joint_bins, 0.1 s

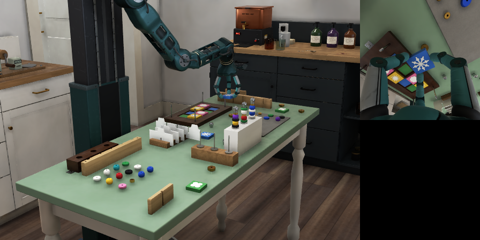R joints -77 33 70 22 -72 136, 181 527 106, 8 -1 -100, 48 -88 4, 53, tips 0 -36 152, 29 17 152, -31 18 152. Torso joints 768. Base. Camera 1330 -1225 644, -61 74 -30, 77 63 -2

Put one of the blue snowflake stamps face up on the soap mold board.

119 128 120 127 137 128 66 128 128 128 128 128 128 128 128 128 128 128 128 128
